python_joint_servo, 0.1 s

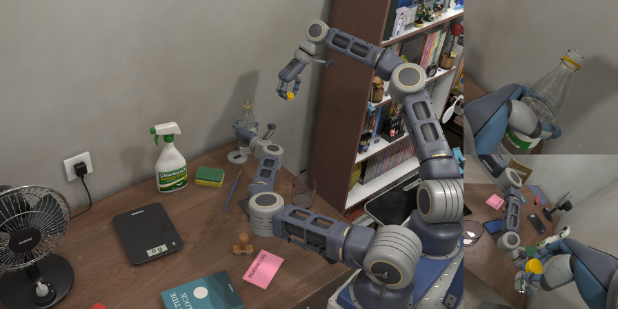R joints 41 60 77 54 -25 82 -67, 789 -185 313, 0 0 -100, 22 98 0, 24, tips 13 20 105, 20 56 105, 5 57 105, -8 37 47. L joints 14 101 84 72 -11 -41 4, 941 -157 128, 57 -81 -12, -82 -58 0, 43, tips 13 -7 106, 18 -63 105, 4 -62 105, -11 -64 102. Torso joints 458. Camera -73 1008 1263, 52 -56 -64, -72 -69 2
right.servo_j([0.724, 1.050, 1.339, 0.936, -0.431, 1.440, -1.164])
right.gripper.move(0.024)
right.move_thumb(0.013, 0.020, 0.105)
right.move_index(0.020, 0.056, 0.105)
right.move_middle(0.005, 0.057, 0.105)
right.move_ring(-0.008, 0.037, 0.047)
left.servo_j([0.250, 1.762, 1.461, 1.259, -0.198, -0.723, 0.071])
left.gripper.move(0.043)
left.move_thumb(0.013, -0.007, 0.106)
left.move_index(0.018, -0.063, 0.105)
left.move_middle(0.004, -0.062, 0.105)
left.move_ring(-0.011, -0.064, 0.102)
torso.move(0.458)

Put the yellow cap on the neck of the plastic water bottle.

right.servo_j([0.714, 1.038, 1.336, 0.999, -0.427, 1.381, -1.126])
right.gripper.move(0.009)
right.move_thumb(0.015, 0.040, 0.099)
right.move_index(0.018, 0.045, 0.102)
right.move_middle(0.005, 0.047, 0.101)
right.move_ring(-0.008, 0.036, 0.047)
left.servo_j([0.331, 1.721, 1.439, 1.450, -0.133, -0.827, 0.030])
left.gripper.move(0.028)
left.move_thumb(0.013, -0.019, 0.106)
left.move_index(0.018, -0.055, 0.104)
left.move_middle(0.004, -0.055, 0.103)
left.move_ring(-0.010, -0.059, 0.101)
